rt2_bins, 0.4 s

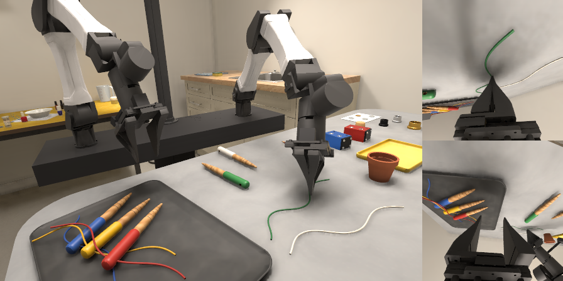R 361 -160 97, 52 13 -84, -26 97 0, 47. L 574 146 16, 42 -42 -81, 81 58 11, 0. Camera 899 -231 312, -86 38 -34, 43 90 -6

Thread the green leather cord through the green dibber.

0 128 128 128 128 128 128 97 121 128 148 129 133 128 255
